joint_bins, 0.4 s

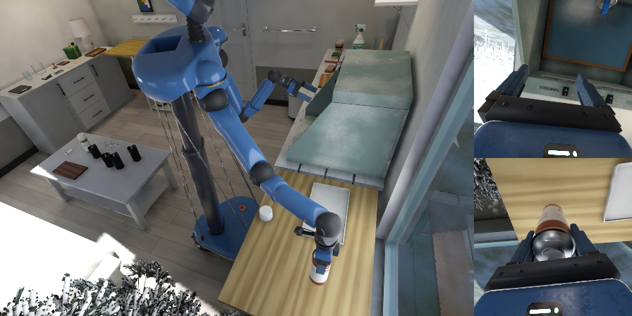R joints 57 51 52 0 -103 -37, 422 -736 1075, 0 1 -100, 33 94 1, 66. L joints -8 9 138 20 -80 -12, 556 68 1274, 81 -46 -37, 49 87 0, 94. Torso joints 801. Base. Camera 225 -1187 1993, -7 75 -66, 99 -2 -12

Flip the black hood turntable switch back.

127 127 131 128 126 129 153 130 128 127 130 128 127 255 128 111 87 118
